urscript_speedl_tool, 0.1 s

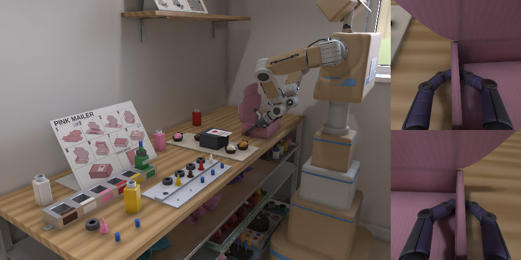R 416 555 1838, -62 66 42, 56 0 83, 2, tips 0 -5 145, 0 14 145. L 292 555 1655, -62 66 42, 56 0 83, 2, tips 0 10 145, 0 -9 146. Base. Camera 578, 0 31 95, 100 1 0

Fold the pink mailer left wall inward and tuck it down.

speedl(in_tool([0.012, -0.001, -0.003, 0.00, 0.00, 0.00]), a=5) # right
rq_move(255) # right
set_thumb([0.000, -0.100, 0.055]) # right
set_index([0.000, 0.176, 0.100]) # right
speedl(in_tool([0.007, -0.003, -0.007, 0.00, 0.00, 0.00]), a=5) # left
rq_move(255) # left
set_thumb([0.000, 0.115, 0.060]) # left
set_index([0.000, -0.165, 0.100]) # left
set_base([0.000, 0.000, 0.00])
